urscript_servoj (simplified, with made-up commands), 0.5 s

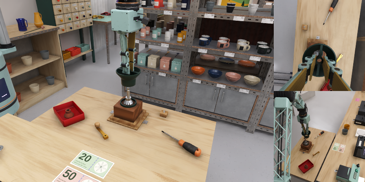R joints -18 38 99 -1 42 20, 782 242 1089, 1 -1 -100, -2 -100 1, 24. Torso joints 226. Base. Camera 1168 -457 1417, -38 78 -49, 89 45 2
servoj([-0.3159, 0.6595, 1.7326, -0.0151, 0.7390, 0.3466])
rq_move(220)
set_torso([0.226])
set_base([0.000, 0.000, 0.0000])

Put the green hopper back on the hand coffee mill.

servoj([-0.3345, 0.7409, 1.7676, 0.0031, 0.6312, 0.3499])
rq_move(255)
set_base([0.000, 0.000, -0.0004])
